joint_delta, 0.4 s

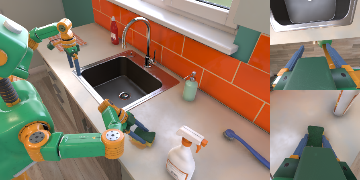R joints 87 39 -99 111 -136 101 -52, 450 -226 28, 50 -48 -72, -78 -60 -14, 48. L joints 132 49 -103 90 118 -109 43, 347 219 191, -1 0 -100, 0 -100 0, 80. Torso joints 798. Camera 109 -619 744, 45 61 -65, 80 -60 -1

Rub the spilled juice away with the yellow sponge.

R497632480671476528534498 L500499500499500500500500
